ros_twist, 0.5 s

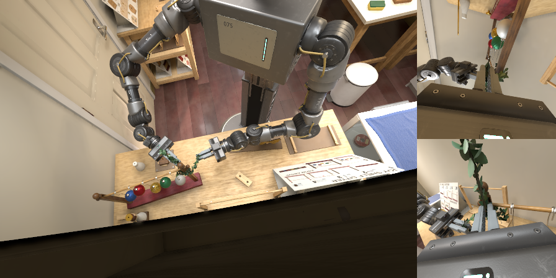R 589 -86 284, 16 98 -14, 99 -17 -3, 7. L 508 -38 205, 79 -62 -4, 62 78 4, 7. Base. Camera 655 253 1104, -25 -30 -92, -51 85 -14

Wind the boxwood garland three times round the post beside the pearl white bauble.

right_twist: {linear: {x: -0.045, y: 0.042, z: -0.008}, angular: {x: -0.13, y: 0.00, z: -0.66}}
right_gripper: {position: 0.004}
left_twist: {linear: {x: 0.104, y: -0.097, z: -0.013}, angular: {x: 0.13, y: -0.04, z: -0.06}}
left_gripper: {position: 0.006}
cmd_vel: {linear: {x: 0.000, y: 0.000}, angular: {z: 0.000}}
